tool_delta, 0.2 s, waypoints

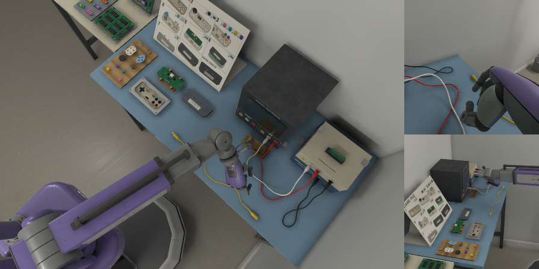R 160 983 134, 59 81 0, -8 6 -99, 8, tips 17 29 104, 18 67 105, 6 36 87, -8 31 78, -18 32 70. Base. Camera 1056, -2 95 30, 100 2 0

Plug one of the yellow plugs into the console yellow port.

R496521502493499519501t501500500i500500500m500501500r500500500l500500500 B500500500
